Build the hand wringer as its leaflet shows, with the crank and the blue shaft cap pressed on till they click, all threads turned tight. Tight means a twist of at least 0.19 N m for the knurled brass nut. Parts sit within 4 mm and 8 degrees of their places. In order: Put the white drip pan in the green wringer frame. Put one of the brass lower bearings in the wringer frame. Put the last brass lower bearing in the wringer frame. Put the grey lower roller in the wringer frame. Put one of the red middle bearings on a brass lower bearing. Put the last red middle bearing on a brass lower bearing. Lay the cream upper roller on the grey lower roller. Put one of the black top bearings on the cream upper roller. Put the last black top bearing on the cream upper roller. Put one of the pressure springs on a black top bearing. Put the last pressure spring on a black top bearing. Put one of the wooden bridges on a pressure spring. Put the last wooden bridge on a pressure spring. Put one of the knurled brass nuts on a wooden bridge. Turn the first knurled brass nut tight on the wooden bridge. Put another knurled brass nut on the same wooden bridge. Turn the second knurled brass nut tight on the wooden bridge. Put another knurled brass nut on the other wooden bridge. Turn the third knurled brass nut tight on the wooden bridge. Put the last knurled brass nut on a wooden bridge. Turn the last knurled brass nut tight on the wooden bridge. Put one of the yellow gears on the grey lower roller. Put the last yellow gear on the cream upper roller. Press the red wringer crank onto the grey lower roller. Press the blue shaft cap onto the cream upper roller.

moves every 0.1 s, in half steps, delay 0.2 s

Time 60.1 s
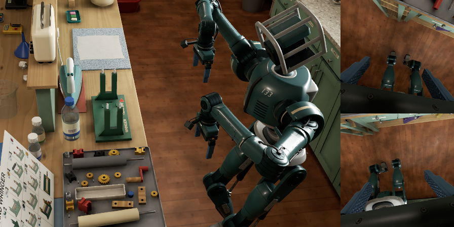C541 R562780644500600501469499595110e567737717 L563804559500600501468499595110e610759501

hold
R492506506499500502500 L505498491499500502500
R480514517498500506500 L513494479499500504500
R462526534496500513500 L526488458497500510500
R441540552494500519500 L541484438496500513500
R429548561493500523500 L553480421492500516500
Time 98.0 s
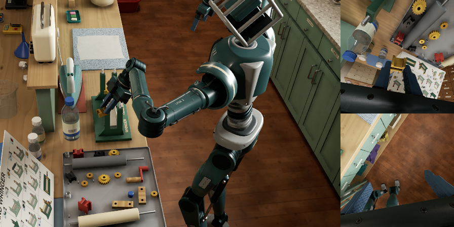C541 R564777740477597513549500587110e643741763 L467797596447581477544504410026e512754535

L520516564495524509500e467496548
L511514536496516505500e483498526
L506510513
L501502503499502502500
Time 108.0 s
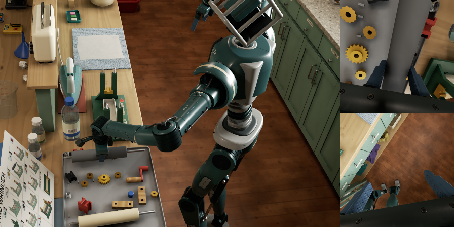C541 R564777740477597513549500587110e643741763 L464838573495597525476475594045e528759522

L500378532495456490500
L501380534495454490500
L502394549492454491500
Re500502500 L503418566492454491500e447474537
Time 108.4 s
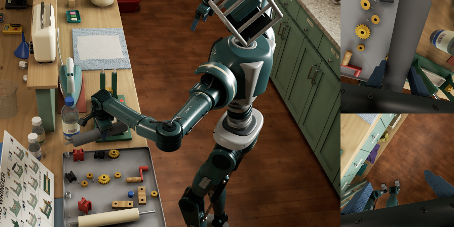C541 R564777740477597513549500587110e643741763 L464813579496598520450481584045e527758523

L502450592494454492500e439466549
L502472611494454492500e432460561
L505492620494454492500
L503494626496454494500
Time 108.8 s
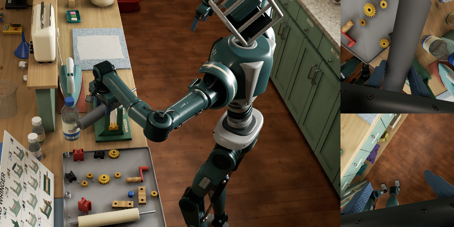C541 R564777740478597513549500587110e643742763 L465795593497599514422489562045e517753530

L505496627496454494500
L504496624493454496500
L504500622493454496500
L505504616495454496500e460478609
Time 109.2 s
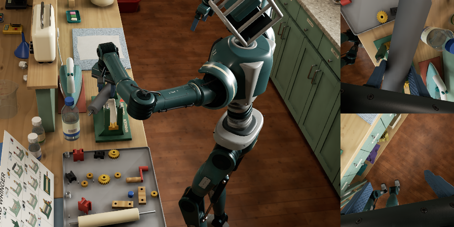C541 R564777740477597513549500587110e643742763 L466795620499600508405496532045e502745549

L504522592494456498500e473488592
L503540566494458498500e482502572
L501548534496468499500e489510545
L498540512498480499500
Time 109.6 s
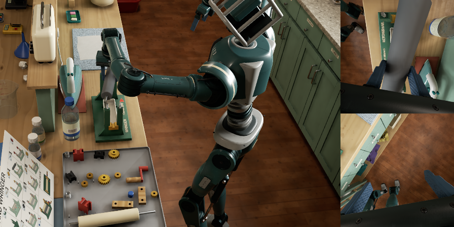C541 R564777741477597513549500587110e643741763 L466797644500600502400500498045e493741571

L500520500500490500500
hold
hold
hold
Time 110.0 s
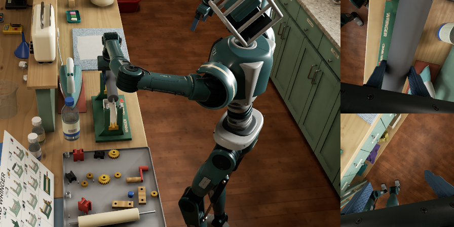C541 R563777740477597513549500587110e643742763 L467806649500600500402500481045e491744577

hold
L497500501
L499504504497500501500
L499512504
L499518504
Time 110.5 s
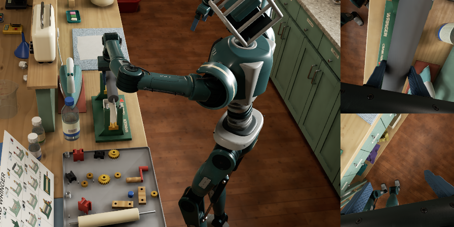C541 R564777740477597513549500587110e643742763 L466806649500600501402500481045e491744577

L499524502
L500528500
L502534501
L502540501
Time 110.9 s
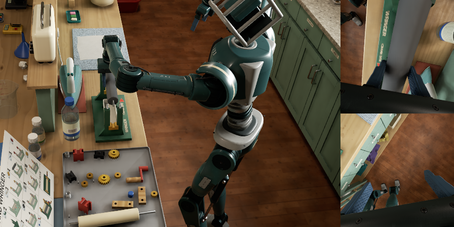C541 R564777740477597513549500587110e643742763 L466811650500600499402500481045e490746579

L500548500
L500554500
L500554500
L500548500
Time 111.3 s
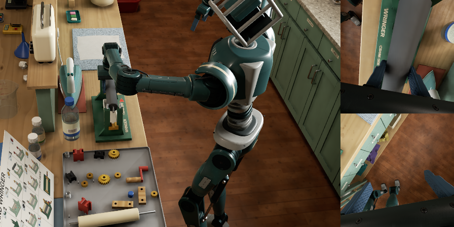C541 R564777740477597513549500587110e643742763 L466820650500600499402500481045e490750580

L502534501
L502520501
L502508501
hold
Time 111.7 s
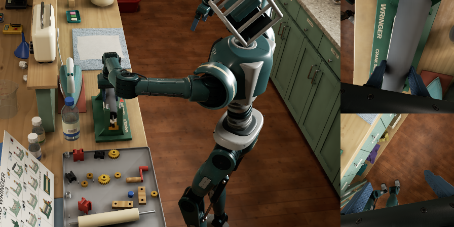C541 R563777740477597513549500587110e643742763 L466832650500600499402500481045e489755581

hold
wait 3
L500494500
hold
L500494500
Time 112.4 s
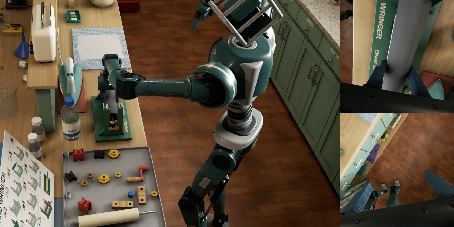C541 R564777740477597513549500587110e643742763 L466833650500600499402500481045e489756581

hold
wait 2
L500500500
L500502500
L502506501
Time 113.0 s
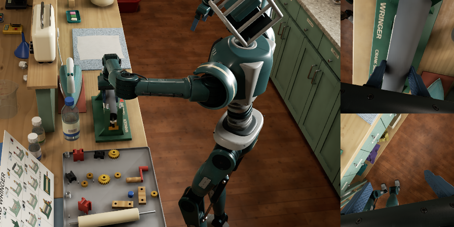C541 R564777740477597513549500587110e643742763 L466833650500600499402500481045e489756581

L502508501
L503510499501500498500
L503512499
L503512499496500499500
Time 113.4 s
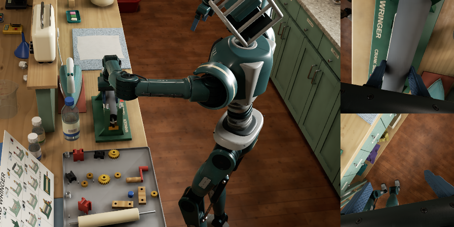C541 R564777740477597513549500587110e643742763 L466834650499600501402499481045e489756581

L502512501
L500510500
L500496500500500500500
L500496500498500499500
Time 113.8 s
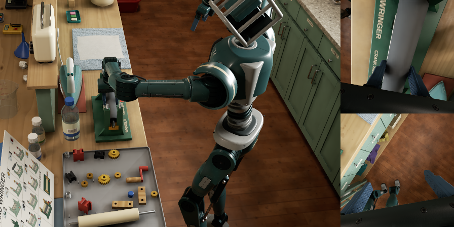C541 R564777740477597513549500587110e643742763 L466836650500600501402500481045e489758581

hold
hold
hold
hold
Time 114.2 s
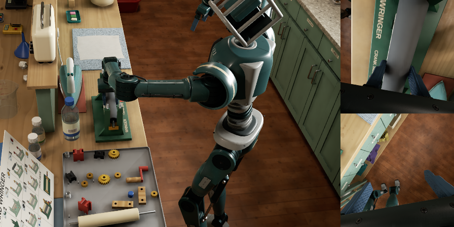C541 R564778740477597513549500587110e643742763 L466836650500600501402500480045e489758581

hold
L500496500496500501500
L499496502
L497502501
L500508500
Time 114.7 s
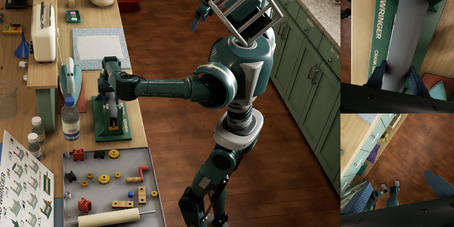C541 R564777740477597513549500587110e643742763 L466836650500600500402500480045e489757582

L501512498
L501514498
L500498500498500499500
hold
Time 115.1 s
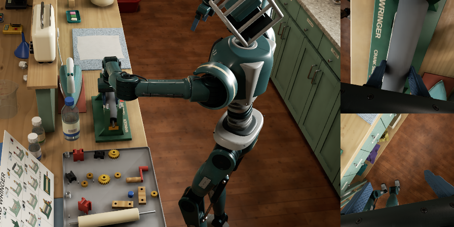C541 R564777740477597513549500587110e643742763 L466836650500600500402500481045e489758582

hold
hold
hold
hold
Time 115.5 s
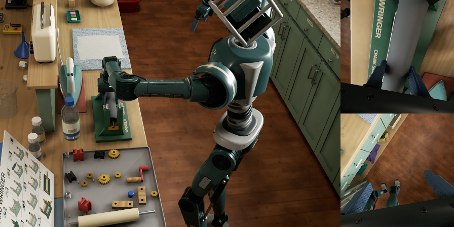C541 R564777740477597513549500587110e643742763 L466836650500600500402500481045e489758582

L501496496
L502496494496500499500
L502496494
L501500496
L501506498
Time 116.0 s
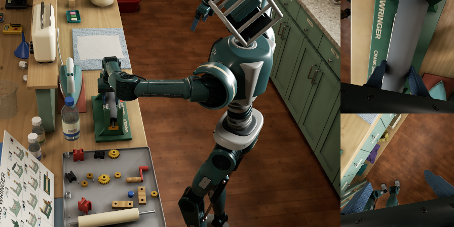C541 R564777740477597513549500587110e643742763 L466836650500600500402500481045e489757582

L501510498
L503514499
L500496500498500499500
hold
